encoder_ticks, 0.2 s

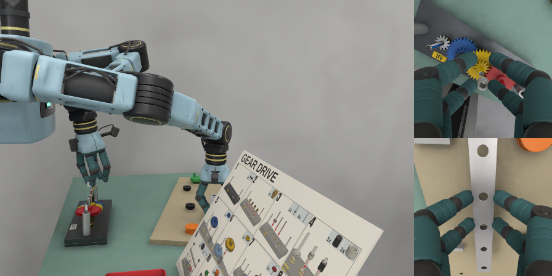R joints 82 6 -107 55 -86 70 67, 551 -36 52, 0 0 -100, -96 29 0, 19, tips 19 -17 131, 19 18 131, -19 18 130, -19 -17 131. L joints 104 6 -111 136 -98 76 67, 228 20 139, 16 8 -98, 46 -89 0, 12, tips 19 14 131, 19 -14 131, -19 -14 132, -19 14 131. Torso joints 732. Base. Camera 274 -947 424, 26 95 -17, 97 -26 3
2981,2115,826,2674,1069,2850,2807,19,19,-17,131,19,18,131,-19,18,130,-19,-17,131,3236,2119,790,3596,934,2912,2810,12,19,14,131,19,-14,131,-19,-14,132,-19,14,131,732,0,0,2048

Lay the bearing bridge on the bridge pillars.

2982,2115,826,2674,1069,2850,2807,4,19,-7,127,19,2,124,-19,4,125,-19,-2,125,3236,2118,790,3596,933,2912,2810,12,19,14,131,19,-14,131,-19,-11,131,-19,10,129,732,0,0,2048
